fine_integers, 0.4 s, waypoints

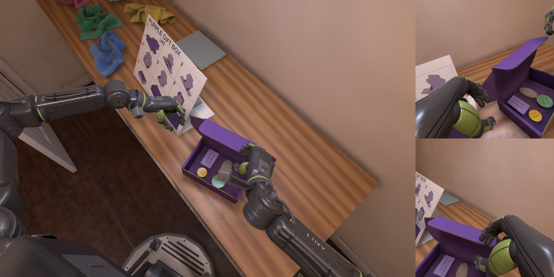R 488 -67 1019, 18 45 -87, 98 -2 20, 28, tips 15 26 124, 23 69 125, 6 68 126, -10 41 66, -21 39 60. L 514 192 953, -9 -39 -92, -91 40 -8, 26, tips 15 -27 124, 24 -68 125, 6 -67 125, -10 -40 66, -21 -39 60. Base. Camera 213 -115 1666, 39 23 -89, 51 -86 0
48781,-6744,101933,-20010,-20528,-6949,2752,1507,2578,12428,2346,6896,12521,614,6764,12578,-1015,4063,6614,-2120,3891,5970,51419,19191,95280,15207,-23761,4107,2571,1530,-2652,12431,2365,-6768,12515,603,-6677,12500,-979,-4025,6601,-2146,-3940,5984,0,0,0

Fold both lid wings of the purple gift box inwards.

54464,-18040,101975,-18441,-18202,-6681,2582,1531,2617,12404,2345,6741,12522,615,6718,12553,-1015,3963,6613,-2124,3891,6035,53703,19455,98450,17732,-19058,6283,2578,1541,-2623,12437,2372,-6719,12522,602,-6612,12445,-980,-4026,6627,-2127,-3942,5996,2,-4,0
